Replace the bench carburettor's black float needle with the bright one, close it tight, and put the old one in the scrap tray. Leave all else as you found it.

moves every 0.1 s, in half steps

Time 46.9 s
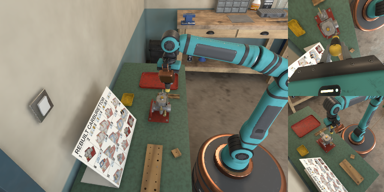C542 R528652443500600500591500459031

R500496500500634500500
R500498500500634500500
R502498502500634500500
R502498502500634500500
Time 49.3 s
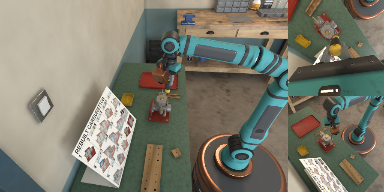C542 R528653443500600500584500445031

R502498500500370500500
R504498500500376500500
R504494500500412500500
R502490500500460500500
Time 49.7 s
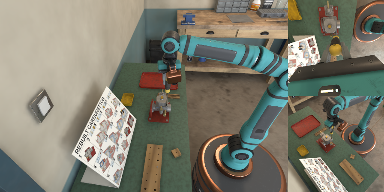C542 R529653443500600500600500505031

R502488500500526500500
R500492500500576500500
R502494500500610500500
R502496500500626500500
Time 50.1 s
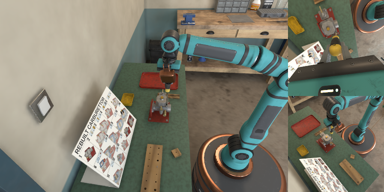C542 R528652443500600500594500465031

R502496500500630500500
R500498500500632500500
R500498502502632500500
R502498502502634500500
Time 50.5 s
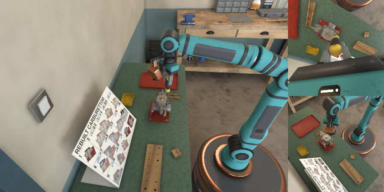C542 R528652443500600500540500408031

R502496502502634502500
R504496500500634502500
R504496502500634502500
R504498502500634500500
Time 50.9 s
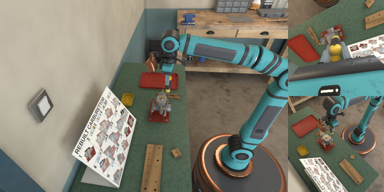C542 R528652444500600500461500408031

R502498502500634500500
R502498500500632500500
R502498500500632500500
R504498500500616500500
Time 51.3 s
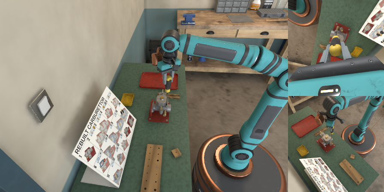C542 R528652444500600500407500464031

R504498500500596500500
R504500500500560498500
R502504500500530498500
R502506500
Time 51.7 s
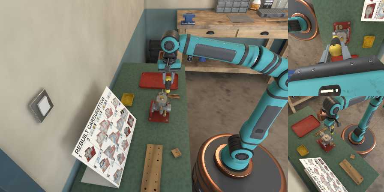C542 R528652444500600500400500498031

hold
hold
R502500500500500500500
hold
hold
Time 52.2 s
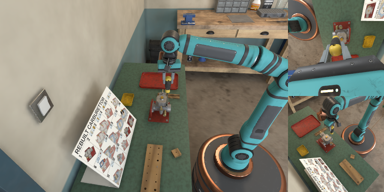C542 R529652444500600500400500499031

R502496500
R502492502
R502494502
R504500500
R504504500
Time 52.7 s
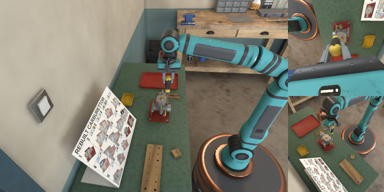C542 R528652444500600500400500498031

hold
R502500500
hold
hold
R502498500500456502500
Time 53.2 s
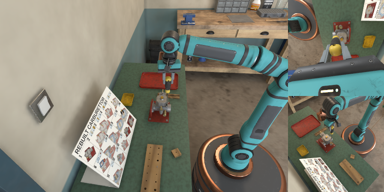C542 R529653444500600500400500498031

R500498498500410502500
R500498498500374500500
R500498498500368500500
R502498498500366500500
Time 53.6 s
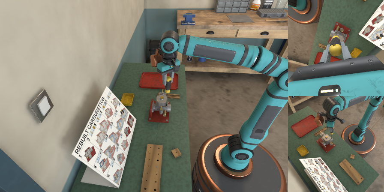C542 R528653444501600500419501441031

R502498498498366502500
R502498498498364500500
R502498498498364500500
R502498498500364500500
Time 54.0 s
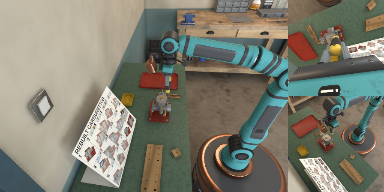C542 R528653444500600500488500401031

R504498498500366500500
R504498498500366500500
R504498500500374500500
R502498500500410500500
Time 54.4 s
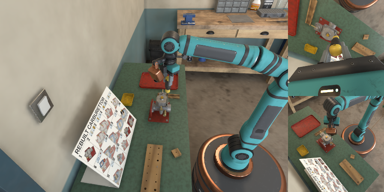C542 R528653443500600500563501423031

R502498500
hold
R502498500500498500500
hold
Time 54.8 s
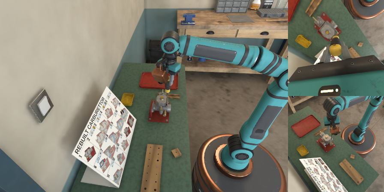C542 R528653443500600500577500437031

hold
R502486500
R502474500500504500500
R502454500500516500500
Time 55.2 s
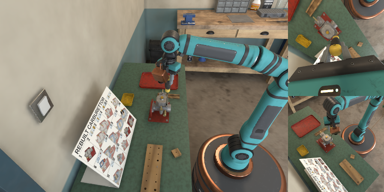C542 R528652443500600500578500437031

R502442502500532500500
R495444511500544500500
R488456523500550500500
R476474541500550500500
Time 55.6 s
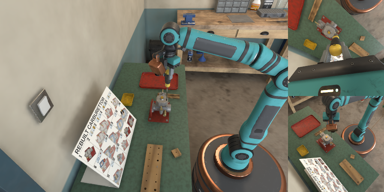C542 R527643445500600500561500421031

R469488552500550500500
R466496558500548500500
R466498558500548500500
R468498558500548500500
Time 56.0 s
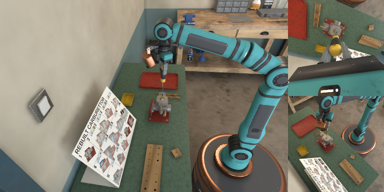C542 R521642454500600499535499406031

R468498556502550500500
R473510547502550500500
R480526536502548500500
R490544521500548500500
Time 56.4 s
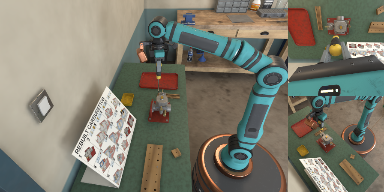C542 R516642462500600500509500400031

R499554508500546502500
R502544500500532502500
R504530498
R502512500500504500500
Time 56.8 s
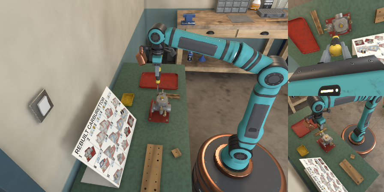C542 R515652464500600500485500401031

hold
hold
hold
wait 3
R502504498
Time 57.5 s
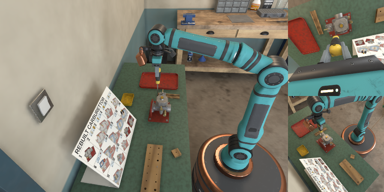C542 R515652464500600500484500401031

R502508498
hold
hold
hold
hold
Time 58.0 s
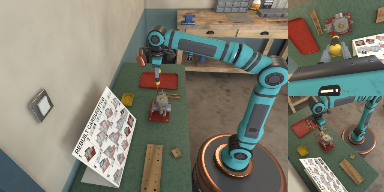C542 R515654464500600500484500401031

R502498500500454500500
R502498498500408500500
R504498498500374500500
R504498498500366500500
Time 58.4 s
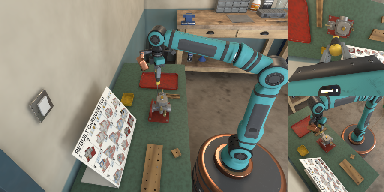C542 R515654464500600500536500407031

R504498498500366500500
R504498500500364500500
R504498500500366500500
R504498500500366500500
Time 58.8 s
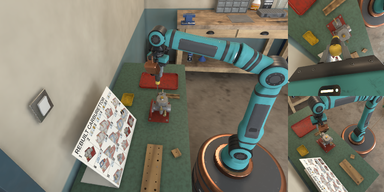C542 R516654464500600500592500462031

R504498500500366500500
R504498500500364500500
R504498500500364500500
R504498500500364500500
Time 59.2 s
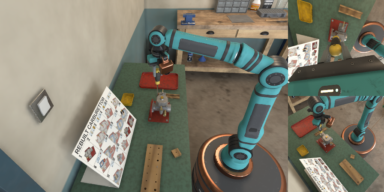C542 R516654464500600500591501541031

R502498500502368500500
R502494500500402500500
R502490500
R502488500500514500500
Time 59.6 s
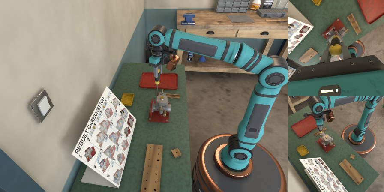C542 R516653464500600499558500582031

R502490498500566500500
R502496498500606500500
R500498498500624500500
R500498500500630500500
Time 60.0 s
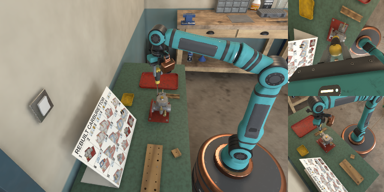C542 R516653464500600500594500534031

R500496500500632500500
R500498500500632500500
R500498500500632500500
R500498500500632502500
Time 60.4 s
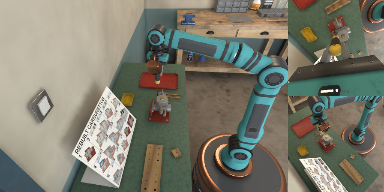C542 R515653464500600500590499456031

R502496500500634502500
R502496500500634502500
R502496502500634500500
R502498502500634500500
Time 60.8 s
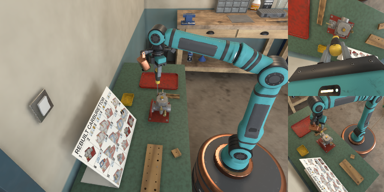C542 R515652464500600500530500405031

R502498502500634500500
R504498502500634500500
R502496502500620500500
R502498500500600500500
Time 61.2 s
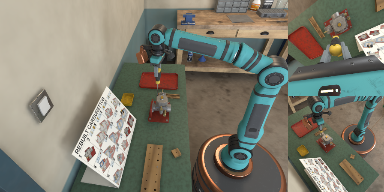C542 R515652464500600499455499411031

R502500500502568500500
R504504500
R504506500
R502504500500502500500
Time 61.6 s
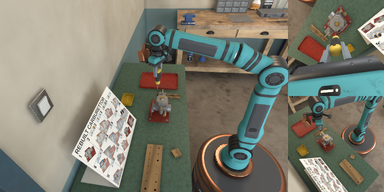C542 R516653464499600501436500423031

hold
hold
hold
R502500498
R502496498
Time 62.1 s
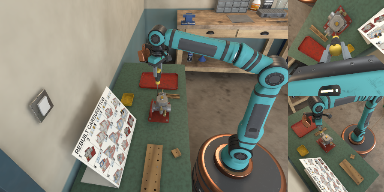C542 R515653464500600500436500423031

R502492498
R504496498
R504502500
hold
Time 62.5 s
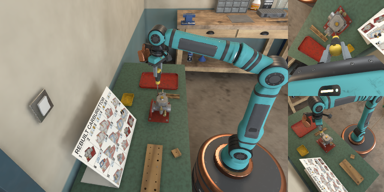C542 R516653464500600500436500423031

R502502500
hold
hold
R502498498500456500500
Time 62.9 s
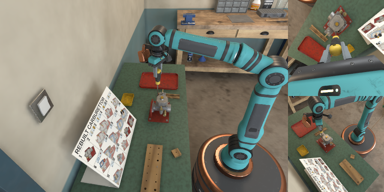C542 R516654464500600500436500423031

R500498498500410500500
R500498498500374500500
R500498498498366500500
R502498498498366500500
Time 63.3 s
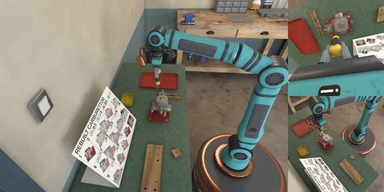C542 R515654464500600500493500400031

R504498498498364500500
R504498498498364500500
R504498498500364500500
R504498498500366500500
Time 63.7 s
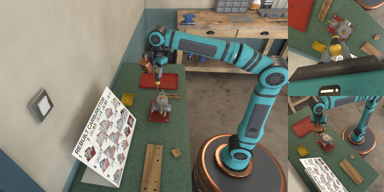C542 R515654464499600500568501427031

R504498498500366500500
R504498500500366498500
R504498500500364498500
R504498500500364498500
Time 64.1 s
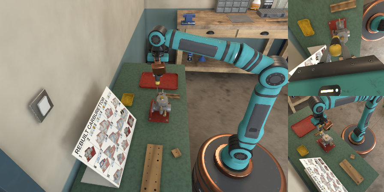C542 R516654464500600500600500499031

R504498500500364500500
R504498500500366500500
R504496500500394500500
R502490500500438500500
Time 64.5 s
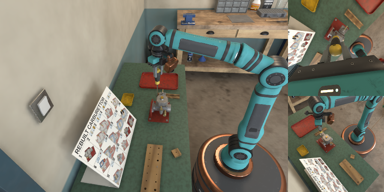C542 R516654464500600500571501570031

R502488500500500500500
R502490498500558500500
R502494498500600500500
R500498498500622500500
